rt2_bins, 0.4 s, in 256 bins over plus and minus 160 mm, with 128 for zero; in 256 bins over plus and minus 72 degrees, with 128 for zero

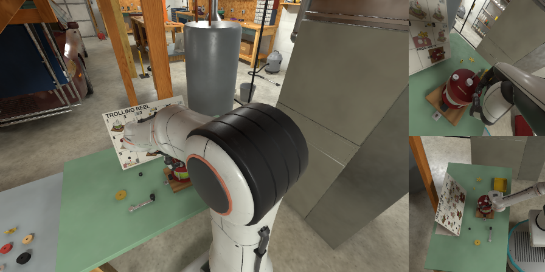R 493 -97 137, 0 -4 -100, 12 -99 4, 1, tips 24 49 155, 26 81 157, 9 63 93, -14 59 83, -31 59 75. Base. Camera 11 109 722, 64 -43 -63, -56 -83 0

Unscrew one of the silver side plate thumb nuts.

0 129 127 128 128 128 191 255 128 129 127 128 128 128 128 128 126 128 129 126 128 128 128 128 128 128
